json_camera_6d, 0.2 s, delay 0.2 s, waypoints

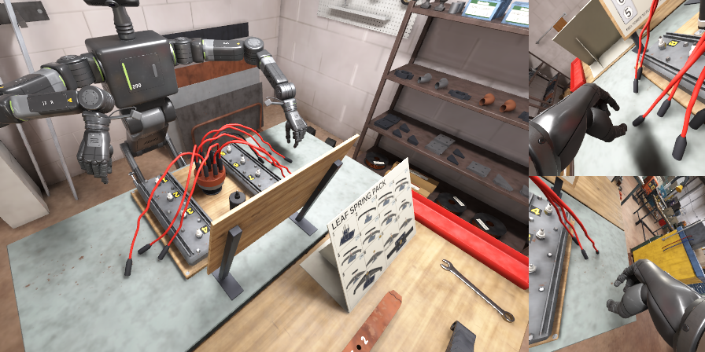R -485 -3 777, -21 73 65, 20 68 -71, 17, tips 15 24 125, 15 70 126, 6 43 74, -10 40 66, -22 39 60. L 123 -148 1123, -5 79 61, -54 -53 65, 17, tips 15 -24 125, 15 -69 126, 6 -43 74, -10 -40 66, -21 -39 60. Base. Camera 764, 5 -73 -68
{"right": {"position": [-0.485, -0.003, 0.777], "rotation": [0.957, 0.024, 0.290, 0.196, 0.681, -0.705], "gripper": 0.017, "thumb": [0.015, 0.024, 0.125], "index": [0.015, 0.070, 0.126], "middle": [0.006, 0.043, 0.074], "ring": [-0.010, 0.040, 0.066], "little": [-0.022, 0.039, 0.060]}, "left": {"position": [0.123, -0.148, 1.123], "rotation": [-0.841, 0.291, -0.456, -0.538, -0.534, 0.652], "gripper": 0.017, "thumb": [0.015, -0.024, 0.125], "index": [0.015, -0.069, 0.126], "middle": [0.006, -0.043, 0.074], "ring": [-0.010, -0.040, 0.066], "little": [-0.021, -0.039, 0.060]}, "base": [0.000, 0.000, 0.000]}

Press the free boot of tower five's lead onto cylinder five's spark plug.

{"right": {"position": [-0.486, -0.003, 0.776], "rotation": [0.957, 0.025, 0.290, 0.196, 0.680, -0.706], "gripper": 0.017, "thumb": [0.015, 0.024, 0.125], "index": [0.015, 0.070, 0.126], "middle": [0.006, 0.043, 0.074], "ring": [-0.010, 0.040, 0.065], "little": [-0.021, 0.039, 0.059]}, "left": {"position": [0.134, -0.113, 1.150], "rotation": [-0.928, 0.269, -0.259, -0.373, -0.646, 0.665], "gripper": 0.018, "thumb": [0.015, -0.024, 0.125], "index": [0.015, -0.068, 0.125], "middle": [0.006, -0.043, 0.073], "ring": [-0.010, -0.040, 0.065], "little": [-0.021, -0.039, 0.059]}, "base": [0.000, 0.000, 0.000]}
